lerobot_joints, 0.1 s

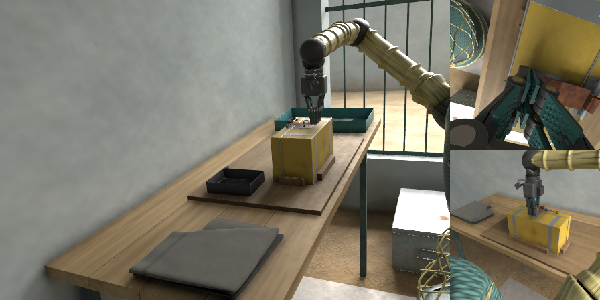R joints 143 44 58 116 -54 -84 -4, 594 -164 207, 0 1 -100, 89 -45 0, 1. Torso joints 412. Base. Camera 885 1210 529, 3 -96 -28, -100 0 -10
{"j1.pos": 143.2, "j2.pos": 43.9, "j3.pos": 58.2, "j4.pos": 115.8, "j5.pos": -53.6, "j6.pos": -83.6, "j7.pos": -4.0, "grip.pos": 1, "t1.pos": 412.5, "forward.pos": 0.0, "left.pos": 0.0, "turn_left.pos": 0.0}

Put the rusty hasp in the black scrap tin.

{"j1.pos": 143.5, "j2.pos": 43.7, "j3.pos": 59.3, "j4.pos": 114.3, "j5.pos": -52.8, "j6.pos": -85.3, "j7.pos": -4.5, "grip.pos": 0, "t1.pos": 413.0, "forward.pos": 0.0, "left.pos": 0.0, "turn_left.pos": 0.0}
